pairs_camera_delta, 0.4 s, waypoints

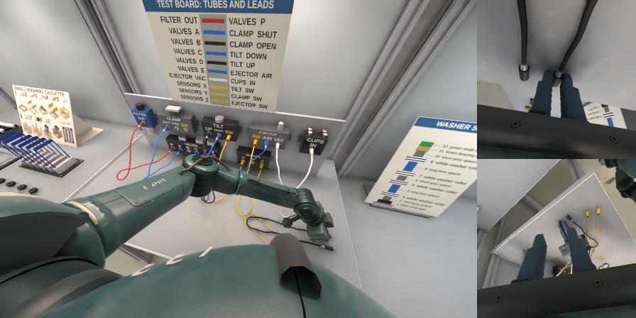R 482 198 239, -28 46 84, -69 52 -51, 28. L 302 261 553, 57 67 48, 23 -69 69, 12. Base. Head 15 45. Camera 591, 0 -71 -71

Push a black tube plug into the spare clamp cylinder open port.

R: position x=+0 y=+0 z=+1 | L: position x=-4 y=-4 z=-4 rotation rx=+0.4 ry=-0.4 rz=+0.2 grip=-12 | base forward=+0 left=+0 turn_left=+0.0
